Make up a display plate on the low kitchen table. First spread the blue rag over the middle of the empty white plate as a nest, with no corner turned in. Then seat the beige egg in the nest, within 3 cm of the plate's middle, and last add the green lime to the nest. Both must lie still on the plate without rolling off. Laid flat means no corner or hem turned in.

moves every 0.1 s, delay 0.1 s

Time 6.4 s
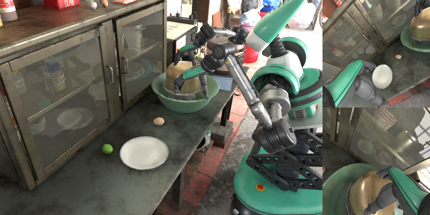C533 R530646585500600500412500548096t515488623i521606624m504606625r487607622l472604602e609620634 L530627478500600501587500451096t515512623i521394624m504394625r487393622l472396602e594637422

hold
R501495500e499504498 L501496499
R502486499500500501500e498507494 L502488499500500501500e492499502
R502476498e500503489 L503478499501500501500e488494503
R502472498501500501500e501497486 L503472499e491484503
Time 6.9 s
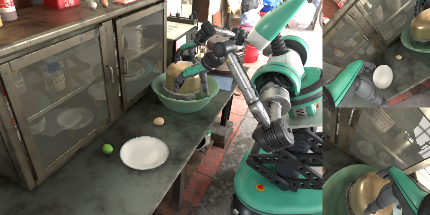C533 R530642585499600500412499548096t515488623i521606624m504606625r487607622l472604602e608622632 L530623477499600501587501451096t515512623i521394624m504394625r487393622l472396602e592636423

R501470499e502494484 L502471499e493478502
R500476500e503494485 L500476500e495479502
R499481500e504492486 L498480501e499479501
R499484500499500499500e505494486 L499483501e500481500
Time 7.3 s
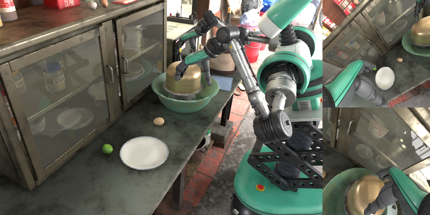C533 R531630585499600501412498548096t515488623i521606624m504606625r487607622l472604602e609619626 L531611477499600502587502451096t515512623i521394624m504394625r487393622l472396602e589628424

R499488500e505497486 L499486501499500500500e501484501
R499496501e505503486 L498494502e500491502
R499502501500500499500e502509490 L498500502500500499500e498499503
hold
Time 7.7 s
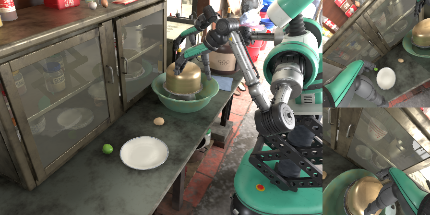C533 R530626585500600500412500548096t515488623i521606624m504606625r487607622l472604602e611618620 L530607478499600501587501451096t515512623i521394624m504394625r487393622l472396602e589621424

L499501500500500500500
hold
hold
R510501504t500505501i500495501m500494500r500495500l500496502e506500511
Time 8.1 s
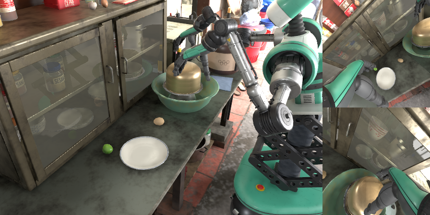C533 R530627586500600499412501548096t515488623i521606624m504606625r487607622l472604602e611620619 L530607478500600501587500451096t515512623i521394624m504394625r487393622l472396602e588622425

R518505510500499501500t500511501i500489501m500489500r500489500l500492504e514500523
R528509517500498501500t500511501i500488501m500488500r500488500l500492504e523500534
R537512521t500513500i500488500m500488500r500488500e530506537
R542514524500498500500t500512500i500489500m500488500r500488500l501494503e534514535
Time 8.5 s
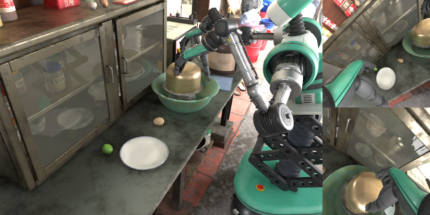C533 R539629591499600500411499546081t515499624i521594626m504595625r488595622l472597606e616620628 L530607478500600501587501451096t515512623i521394624m504394625r487393622l472396602e589622425

R544514525500497500500t500512500i500489500m500488500r500488500l501491503e538517532
R544514526500497500500t500513500i500489500m500488500r500488500l500486502e542516530
R544514526500498500500t500506500i500493500
R544515526500498500500t500510499m500498499r500495500l500493500
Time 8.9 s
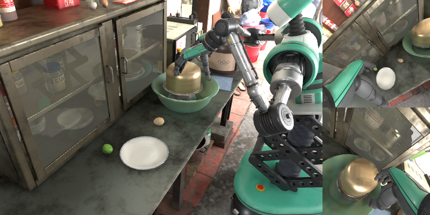C533 R558636602497600500410498543052t515513624i521580626m504581625r488581622l473584609e633626642 L530607478500600501587501451096t515512623i521394624m504394625r487393622l472396602e589622425

R542517527500498500500t500499500i500498500m500498500l500499500
R538520530500498500500t500503500i500496500m500496500r500496500l500496500
R535524532500497499500t500506499i500495499m500498500r500497500
R531527534500497500500t502524495i500487498m500494499
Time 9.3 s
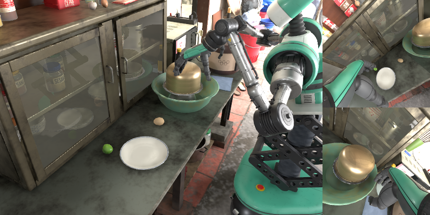C533 R575644614497600501408497540044t515517624i521576626m504576625r488576622l472579609e656631652 L530607478500600501587501451096t515512623i521394624m504394625r487393622l472396602e589622425

R526529535500498500500t500501500i500499500m500499500
R522531536500498500500t501508499i500495500m500495500
R518534535500498501500t499488503i500506501m500501501
R517537532501498501500
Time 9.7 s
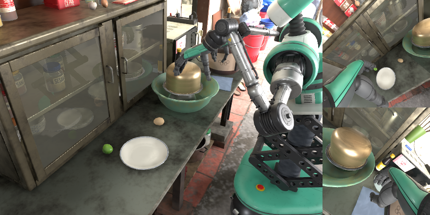C533 R586657629496600501407496536029t516528623i521570625m504573625r488575622l472577609e684627656 L530607478500600501587501451096t515512623i521394624m504394625r487393622l472396602e589622425

R517540527501498501500
R518542514500498501500
R518542500500498501500
R516539488500498501500
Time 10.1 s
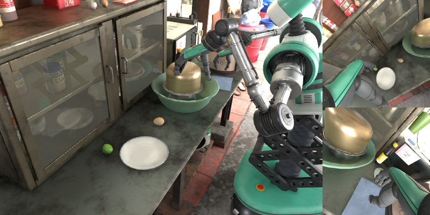C533 R593675638495600501406495533039t515520625i521574625m504574626r488575622l472577609e699617654 L530607478500600501587501451096t515512623i521394624m504394625r487393622l472396602e589622425

R514534481500498501500
R511526482
R508518488501499500500
R504509494
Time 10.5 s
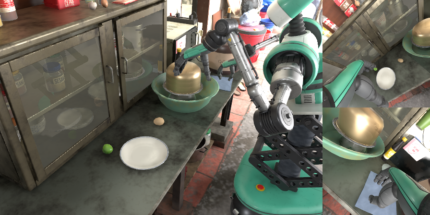C533 R598688631494600501405494531040t515520625i521574625m504574626r488575622l472577609e701618653 L530607478500600501587501451096t515512623i521394624m504394625r487393622l472396602e589622425

hold
hold
hold
R500506501
R500513502
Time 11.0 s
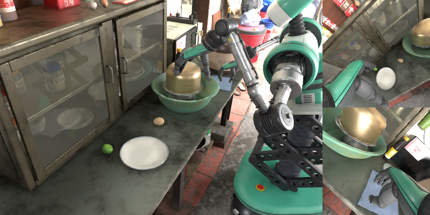C533 R599690630494600502405494530040t515520625i521574625m504574626r488575622l472577609e701619653 L530607478500600501587501451096t515512623i521394624m504394625r487393622l472396602e589622425

R500520503499499500500
R501522503
R501519502500500499500
R501513502
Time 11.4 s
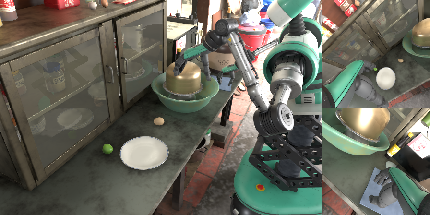C533 R599698631494600501405494529040t515520625i521574625m504574626r488575622l472577609e701623652 L530607478500600501587501451096t515512623i521394624m504394625r487393622l472396602e589622425

R500507501
hold
hold
hold
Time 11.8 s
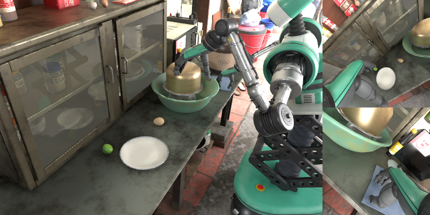C533 R599702632495600501405495530040t515520625i521574625m504574626r488575622l472577609e700625652 L530607478500600501587501451096t515512623i521394624m504394625r487393622l472396602e589622425

R500501501
R499503501
R499504501
R499505500
R500505500
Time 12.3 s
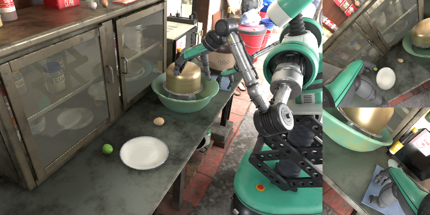C533 R599703632495600501405495530040t515520625i521574625m504574626r488575622l472577609e700626652 L530607478500600501587501451096t515512623i521394624m504394625r487393622l472396602e589622425

R500505500
R500506500
R500500500
Rt501500500
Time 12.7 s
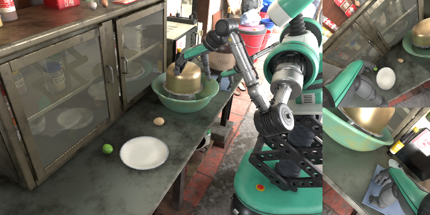C533 R599704632495600501405495530040t514519625i521574625m504574626r488575622l472577609e699627651 L530607477500600501587501451096t515512623i521394624m504394625r487393622l472396602e589622425

hold
Rt500500499
R501500500
hold
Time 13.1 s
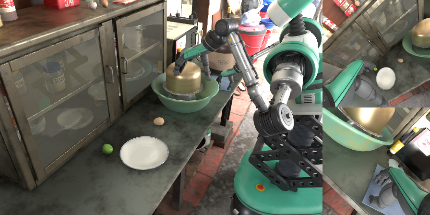C533 R599704632495600501405495530040t515519624i521574625m504574626r488575622l472577609e699627652 L530607478500600501587501451096t515512623i521394624m504394625r487393622l472396602e589622425

Rt500501500i500498500m500497500r500497500l500497500
R500501500t500504501i500495500m500495500r500495500l500494500
Rm500494500r500495500
R500501500t500504500i500495500m500494500r500495500l500495500
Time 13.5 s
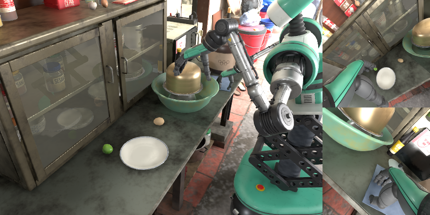C533 R599704632495600501405495530035t515521624i521571625m504571626r488572622l472573609e700627652 L530607478500600501587501451096t515512623i521394624m504394625r487393622l472396602e589622425

R500502500t500505500i500495500m500494500r500495500l500495500
Rt500505500i500495500m500494500r500495500l500495500
Ri500495500m500494500r500495500l500495500
R500502501t500505500i500495500m500494500r500495500l500495500
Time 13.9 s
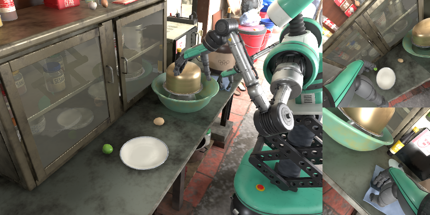C533 R599704632495600501405495530024t515526625i521565625m504564626r488566622l472567609e699627652 L530607477500600501587501451096t515512623i521394624m504394625r487393622l472396602e589622425

Rt500505500i500495500m500494500r500495500l501495500
Rt500505500i500495500m500494500r500495500l501495500
Rt500505500i500495500m500494500r500495500l500495500
Rt500505500i500495500m500494499r500495500l500495500
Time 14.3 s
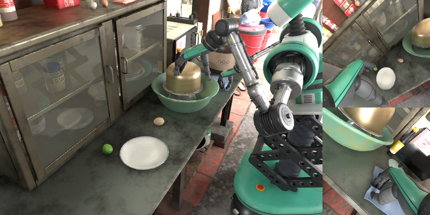C533 R599704632495600501405495530013t515531625i521559625m504558626r488560622l473561609e699627652 L530607477500600501587501451096t515512623i521394624m504394625r487393622l472396602e589622425

Rt500505500i500495500m500494499r500494500l500495500
Rt500506500i500495500m500494500r500494500l500495500
Rt500506500i500495500m500494500r500494500l500495500
Ri500494499m500494499r500494500l500495500
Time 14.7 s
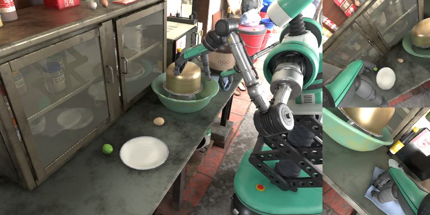C533 R599704632495600501405495530004t515534625i521554626m504553626r488553622l472555609e699627652 L530607477500600501587501451096t515512623i521394624m504394625r487393622l472396602e589622425

R501502500t500503499i500494499m500498499r500495500l500495500
Rt501509498i500496499m500496498
Rt501515496i499494498m501495498
Rt502520494i499491497m501493497
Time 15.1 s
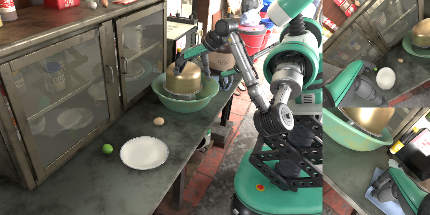C533 R599704632495600501405495530002t515534626i521552626m504551626r488547622l472549609e700627652 L530607477500600501587501451096t515512623i521394624m504394625r487393622l472396602e589622425

Rt502521493i499491496
R500502500i499490496
hold
hold
R499494502499500499500 Lt500495501i500505501m500505500r500505500l500503502
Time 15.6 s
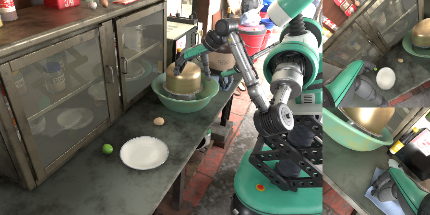C533 R599704632495600501405495530001t515535625i521552626m504551627r488547622l472549609e700627652 L530607477500600501587501451096t515512623i521394624m504394625r487393622l472396602e589622425

R498486503498501498500 Lt500490501i500510501m500511500r500511500l500508504
R495475505497503497500 Lt500489501i500512501m500512500r500512500l500509504
R494467507496504495500 Lt500487500i500512500m500512500r500512500l501508504
R493460508495504494500 Lt500488500i500511500m500512500r500512500l501506503
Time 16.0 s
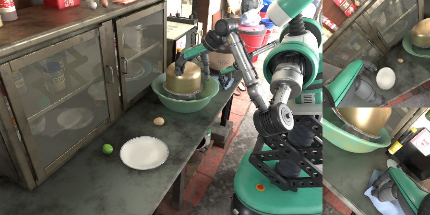C533 R598698633498600499405498532001t515535625i521552626m504551627r488547622l472549609e699625652 L530607478500600501587501451084t515503624i521404626m504403625r488403622l472403606e589622425

R492455509495504494500 Lt500488500i500511500m500512500r500512500l500509503
R492453509494504493500 Lt500495500i500502500m500502500r500507500l500508502
R492453508494504493500 Lt500491500i500504500m500502500r500504500l500507501
R494452504494505493500 Lt500501500i500500499l500500499
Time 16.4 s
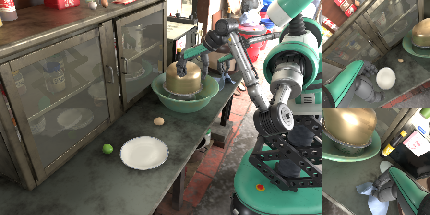C533 R595680637507599491408510538001t515535625i521552626m504551627r488547622l472549609e697621654 L530607478500600501587501451059t515490624i521416626m504416625r488416622l473415610e589622425

R496452499494505493500 Lt500496500i500504500m500503500l499499498
R498451492496505495500 Lt500501500i500502500r500501500l499493498
R501450486498506497500 Lt500497500m500501500l499499498
R504451480498506499500 Lt500501500m500502500l500499499
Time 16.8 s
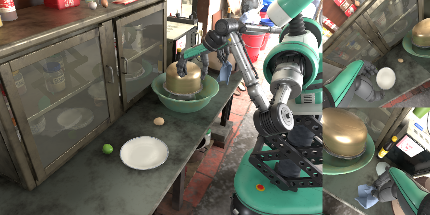C533 R593659636514597482412521543001t515535625i521552626m504551627r488547622l472549609e689623656 L530607478500600501587501451054t515487624i521418625m504417625r488418622l473416610e589622425

R505453475498506499500e478496504
R506454473499505499500e472496504 Lt500501500
R505455472499505499500e467495503
R503457468498506499500e463487503 Ll500501500
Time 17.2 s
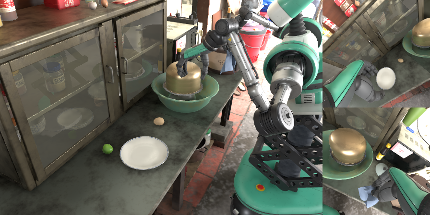C533 R596638626513597479416522550001t514535625i521551626m504551627r488547622l472549609e680621657 L530607478500600501587501451054t515488624i521419625m504418625r488418622l473416609e589622425

R499459465498506499500e461475502
R494463462499506499500e459467500
R489467459499506500500e458462495
R484473457498506500500e459460490
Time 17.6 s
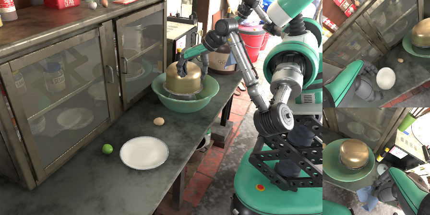C533 R596621611512596476421524557001t514535625i521551626m504551627r488547622l472549609e663612658 L530607478500600501587501451054t515488624i521419625m504419625r488418622l473417609e589622425

R481478456498506499500e461459486
R478483455498506500500e465456481
R475487454498506500500e468456477 L500501500501500500500
R475490454498506500500 L501508501506498498500
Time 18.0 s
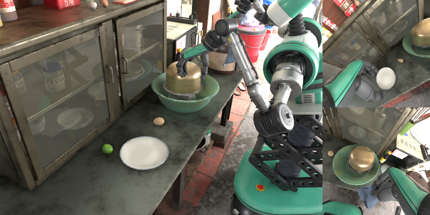C533 R588611592511596472427526563001t514535625i521551626m504551627r488547622l472549609e646594651 L530607478500600501587501451054t515488624i521419625m504419625r488418622l473417609e589622425

R474493454498506500500e475458469 L501517502512496496500
R474495454498506501500e477460465 L501522503515494495500
R475496454499506501500e471476463 L503523503516494495500
R475502453498505500500e466491462 L503525504517494495500
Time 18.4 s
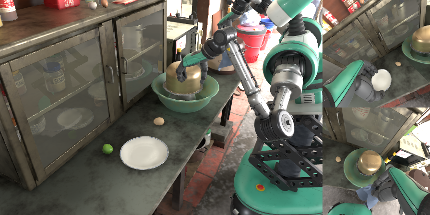C533 R577607572509595470433528569001t514535625i521551626m504551627r488547622l472549609e634576638 L530613479504599515590503456054t515488624i521419625m504419625r488418622l473417609e592630426

R473504454498505501500e473487460 L502525504517494495500
R473508455498506501500e478485458 L502525504517494495500
R474512457498506501500e479491458 L503525503516494495500
R474517462498506502500 L503525503516494495500
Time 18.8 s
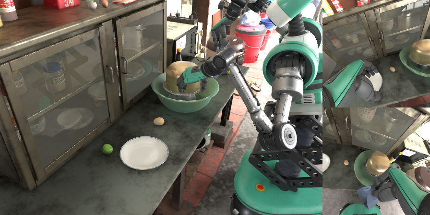C533 R566608554507594467438530573001t514535625i521551626m504551627r488547622l472549609e622570619 L531622482508592537593506465054t515488624i521419625m504419625r488418622l473417609e600645430

R475521467499505504500e484502467 L503526504517494495500
R476525473501505507500e488502471 L502526505517493495500
R477527477502505509500e489505474 L503525505516493495500
R478530480502504509500e488510476 L504525504516494495500
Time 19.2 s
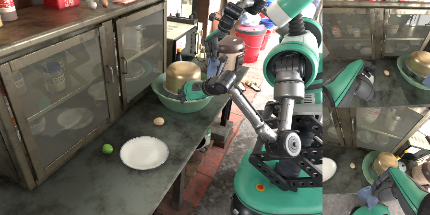C533 R554618536499594467444527579001t514535625i521551626m504551627r488547622l472549609e614570604 L532634484510577563597506477054t515488624i521419625m504419625r488418622l473417609e610659438

R479531483502504509500e487516479 L503527504516494495500
R481529486502503508500e485525484 L503527505517494495500
R484526489501503506500e485530489 L503526505516494495500
R488519492501502505500e489523491 L503523505515495495500
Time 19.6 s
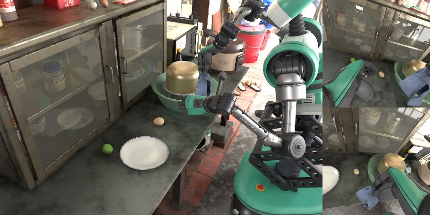C533 R544631529486595471447517583001t513535625i521551626m504551627r488547622l472549609e609577594 L533645487508558581599504487054t515488624i521419625m504419625r488418622l473417609e622669448

R492513494501501504500e494515493 L503520504512496496500e510506513
R496507497500501502500e497509497 L502512502507497498500e511505512
hold
hold
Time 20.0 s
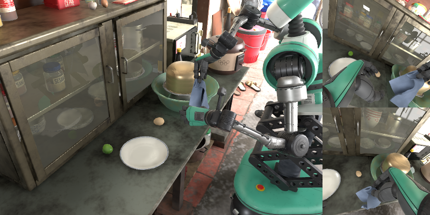C533 R540637526481594473448514584001t514536625i521551626m504551627r488547622l472549609e605585591 L534653489506543590600500494054t515488624i521419625m504419625r488418622l473417609e629673456

hold
hold
hold
hold
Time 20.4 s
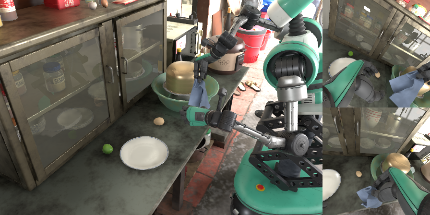C533 R540637526481594472448514584001t514536625i521551626m504551627r488547622l472549609e605585591 L534652489505542590600500494054t515488624i521419625m504419625r488418622l473417609e629673457

hold
hold
hold
hold
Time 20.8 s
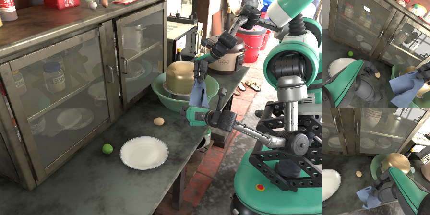C533 R540637526481594472448514584001t514536625i521551626m504551627r488547622l472549609e605585591 L534652489505543590600500494054t515488624i521419625m504419625r488418622l473417609e629673457

hold
hold
hold
hold
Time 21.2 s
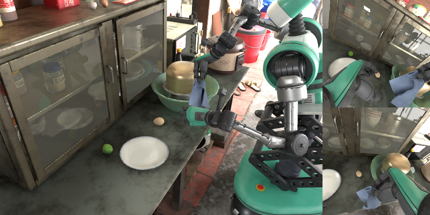C533 R540637526481594472448514584001t514536625i521551626m504551627r488547622l472549609e605585591 L534652489505543590600500494054t515488624i521419625m504419625r488418622l473417609e629673457

hold
hold
hold
hold
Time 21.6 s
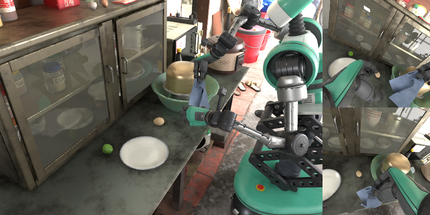C533 R540637526481594472448514584001t514536625i521551626m504551627r488547622l472549609e605585591 L534652489505543590600500494054t515488624i521419625m504419625r488418622l473417609e629673457

L497501507501506500500t500497500i500503500m500503500r500503500l500503500
L494503514502513499500t500491500i500509500m500509500r500509500l500509500
L492504516502516499500t500498500i500501500m500501500r500506500l500505500
L492504517502516499500t500493499i500503499m500502499r500506500l500505500
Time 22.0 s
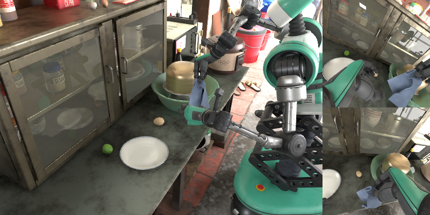C533 R540637526481594472448514584001t514536625i521551626m504551627r488547622l472549609e605585591 L533653492514541590599500484048t515485624i521422625m504422625r488421622l473420609e625673456

L492503518502516499500t500498500i500503500m500503500l500502500
L492503518501516499500t500496500r500504500l500504500
L492504518501516499500t500497500i500504500m500504500
L492504518502516499500t500499500i500501500m500501500
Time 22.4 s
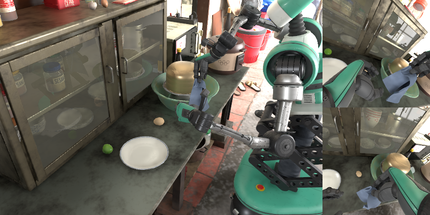C533 R540637526481594472448514584001t514536625i521551626m504551627r488547622l472549609e605585591 L530655499537539585592499461038t515480624i521426625m504426625r488427622l473425609e612671453

L493504519502516499500t500493499i500503500m500502500
L494504518502516500500t499500500i500499500m499500500
L497503517502515500500t500495500i500503500m500502500
L500503516501514499500t500501501i500501500
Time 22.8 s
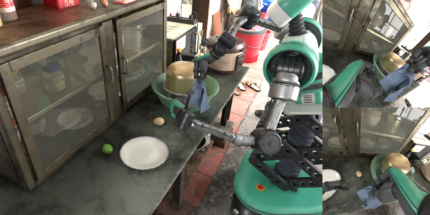C533 R540637526481594472448514584001t514536625i521551626m504551627r488547622l472549609e605585591 L528656507557536574579500439031t515475624i521429625m504428625r488429622l472427609e599667454

L507503517500513499500t500496500i500503500
L513503517500511500500t500502500i501500500
L515503514500509500500i500499500
L514502510500507500500i500499500
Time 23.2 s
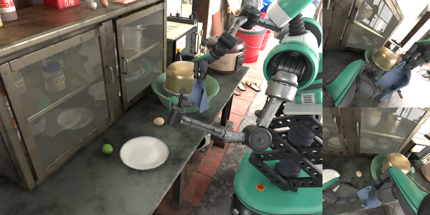C533 R540637526481594472448514584001t514536625i521551626m504551627r488547622l472549609e605585591 L531658514571534562566499425029t515474624i521431625m504429625r488429622l472427609e592666456

L508501505
hold
hold
hold
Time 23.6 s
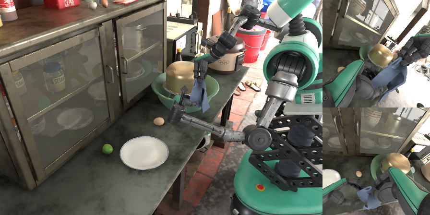C533 R540637526481594472448514584001t514536625i521551626m504551627r488547622l472549609e605585591 L535659516575534557561499421032t515477624i521430625m504429625r488429622l472427609e593667457

hold
Lt500496500i500504500m500504500r500505500l500504500
Lt500495500m500505500l500505500
Li500505500m500505500r500505500l500505500
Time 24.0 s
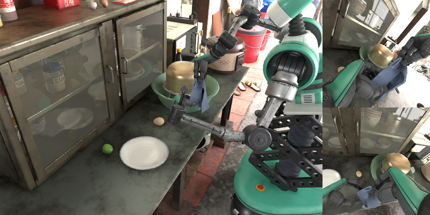C533 R540637526481594472448514584001t514536625i521551626m504551627r488547622l472549609e605585591 L535659516575534557561499421031t515476624i521430625m504430625r488430622l472428609e593667457

Lt500496500i500505500m500505500r500505500l500505500
Lt500496500i500505500m500505500r500505500l500505500
Lt500496500i500505500m500505500r500505500l500505500
Lt500496500i500505500m500505500r500505500l500505500
